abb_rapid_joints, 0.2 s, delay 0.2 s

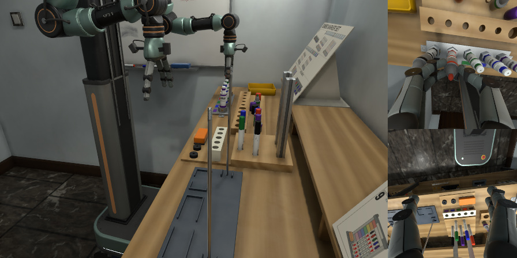R joints -32 2 134 1 -103 -89, 243 -241 998, 0 0 -100, 0 100 0, 126, tips 0 -75 146, 12 74 147, -12 74 147. L joints -11 13 107 13 -96 102, 357 295 934, 0 0 -100, 15 -99 0, 19, tips 0 18 145, 12 -18 147, -12 -18 146. Torso joints 930. Base. Camera 583 -932 1201, -29 87 -41, 95 31 -2
T_ROB_R: MoveAbsJ [-31.5,1.7,134.4,1.4,-103.0,-88.8], vmax, fine, tool0;
T_ROB_R: g_MoveTo 126.1;
T_ROB_R: Set_thumb [0.0,-74.9,145.6];
T_ROB_R: Set_index [11.5,73.6,146.7];
T_ROB_R: Set_middle [-11.5,73.6,146.7];
T_ROB_L: MoveAbsJ [-10.8,13.0,106.8,13.0,-95.8,102.5], vmax, fine, tool0;
T_ROB_L: g_MoveTo 19.3;
T_ROB_L: Set_thumb [0.0,18.2,145.5];
T_ROB_L: Set_index [11.5,-18.2,146.9];
T_ROB_L: Set_middle [-11.5,-18.0,146.3];
Set_torso [930.1];
Set_base [0.0,0.0,0.0];

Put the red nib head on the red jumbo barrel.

T_ROB_R: MoveAbsJ [-31.5,1.6,134.4,1.3,-103.0,-88.9], vmax, fine, tool0;
T_ROB_L: MoveAbsJ [-10.9,13.1,106.6,13.0,-95.5,49.3], vmax, fine, tool0;
T_ROB_L: g_MoveTo 4.6;
T_ROB_L: Set_thumb [0.0,9.7,142.4];
T_ROB_L: Set_index [11.5,-10.2,144.3];
T_ROB_L: Set_middle [-11.5,-12.4,144.5];
